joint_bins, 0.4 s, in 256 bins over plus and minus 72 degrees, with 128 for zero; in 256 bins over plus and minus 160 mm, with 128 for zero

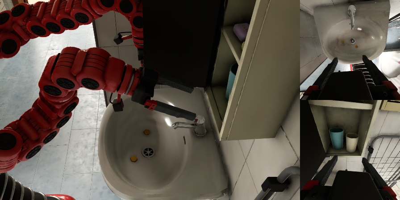R joints 6 21 -28 28 -58 -32 -16, 749 -141 1288, 91 -10 -40, -12 -99 -2, 80. L joints 47 37 -29 4 22 -39 19, 654 170 1116, 0 0 -100, 0 -100 0, 80. Torso joints 707. Camera 626 -608 1760, 5 71 -70, 100 -7 0

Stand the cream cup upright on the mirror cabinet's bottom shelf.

127 128 128 128 127 128 128 254 128 128 128 128 128 128 128 255 128
